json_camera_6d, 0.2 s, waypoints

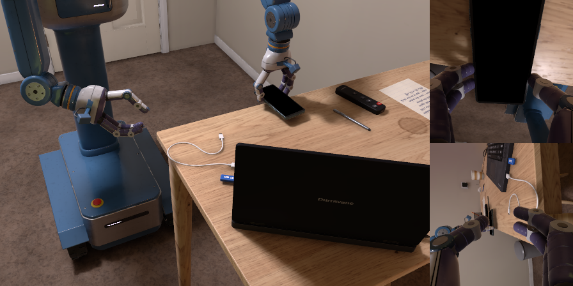R -181 -60 1003, 94 28 20, -34 81 48, 33, tips 0 -26 146, 12 24 146, -12 24 146. L 171 -148 1238, -2 77 64, -84 34 -43, 69, tips 0 44 145, 12 -42 147, -12 -42 147. Camera 705, 3 -77 -63
{"right": {"position": [-0.181, -0.060, 1.003], "rotation": [0.022, 0.519, -0.855, -0.343, 0.807, 0.481], "gripper": 0.033, "thumb": [0.000, -0.026, 0.146], "index": [0.012, 0.024, 0.146], "middle": [-0.012, 0.024, 0.146]}, "left": {"position": [0.171, -0.148, 1.238], "rotation": [0.546, 0.545, -0.637, -0.838, 0.339, -0.428], "gripper": 0.069, "thumb": [0.000, 0.044, 0.145], "index": [0.012, -0.042, 0.147], "middle": [-0.012, -0.042, 0.147]}}

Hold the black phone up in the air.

{"right": {"position": [-0.181, -0.060, 1.003], "rotation": [0.023, 0.519, -0.855, -0.342, 0.807, 0.481], "gripper": 0.033, "thumb": [0.000, -0.026, 0.146], "index": [0.012, 0.025, 0.146], "middle": [-0.012, 0.025, 0.146]}, "left": {"position": [0.172, -0.144, 1.221], "rotation": [0.545, 0.541, -0.640, -0.838, 0.338, -0.428], "gripper": 0.054, "thumb": [0.000, 0.017, 0.140], "index": [0.012, -0.020, 0.143], "middle": [-0.012, -0.019, 0.143]}}
